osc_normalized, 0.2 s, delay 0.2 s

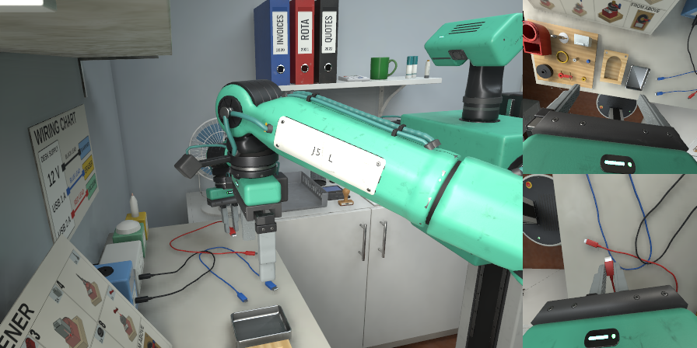R 595 -267 70, -3 18 -98, 98 18 0, 15. L 622 213 257, 0 0 -100, 0 -100 0, 110. Base. Camera 720 684 523, -21 -93 -29, -97 23 -3

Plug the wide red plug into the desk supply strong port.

[0.134, 0.039, -0.006, -0.001, 0.008, -0.396, 1.00, 0.000, 0.000, 0.000, 0.000, 0.000, 0.000, -1.00, 0.000, 0.000, 0.000]
